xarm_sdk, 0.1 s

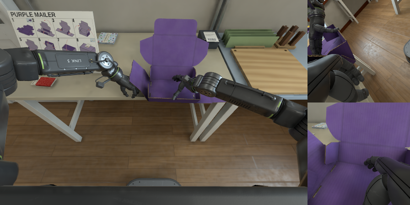R 543 -87 879, 0 65 -76, 99 -12 -10, 81, tips 12 -29 91, 18 108 92, 3 108 93, -11 108 90, -25 103 72. L 520 117 855, 1 7 -100, 12 99 7, 15, tips 13 -27 104, 17 -54 105, 4 -55 105, -10 -55 102, -23 -56 92. Base. Head 0 55. Camera 126 0 1372, 56 0 -83, 0 -100 0
right.set_servo_cartesian([543.2, -87.3, 879.0, -172.3, -39.6, 78.2])
right.set_gripper_position(850)
right.move_thumb(11.9, -29.1, 91.0)
right.move_index(17.8, 107.7, 92.4)
right.move_middle(3.3, 107.6, 93.2)
right.move_ring(-10.8, 108.0, 90.1)
right.move_little(-25.3, 103.3, 72.2)
left.set_servo_cartesian([520.2, 117.4, 855.1, 176.2, 0.1, 173.4])
left.set_gripper_position(159)
left.move_thumb(13.2, -27.0, 104.2)
left.move_index(17.3, -54.0, 105.1)
left.move_middle(3.7, -55.2, 105.0)
left.move_ring(-10.1, -54.7, 102.4)
left.move_little(-23.1, -56.3, 91.6)
base.move(0.0, 0.0, 0.0)
head.move(0.2, 55.5)

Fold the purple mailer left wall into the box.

right.set_servo_cartesian([543.3, -87.3, 878.8, -172.3, -39.6, 78.2])
right.move_thumb(12.1, -28.3, 91.3)
right.move_index(17.7, 107.8, 92.4)
right.move_middle(3.3, 107.0, 93.3)
right.move_ring(-10.7, 108.0, 90.1)
right.move_little(-25.1, 102.8, 73.1)
left.set_servo_cartesian([520.3, 117.4, 855.2, 176.1, 0.2, 173.4])
left.set_gripper_position(129)
left.move_thumb(12.2, -27.0, 104.1)
left.move_index(17.3, -53.0, 105.1)
left.move_middle(3.7, -54.0, 104.4)
left.move_ring(-10.2, -51.8, 102.4)
left.move_little(-23.1, -54.3, 91.6)
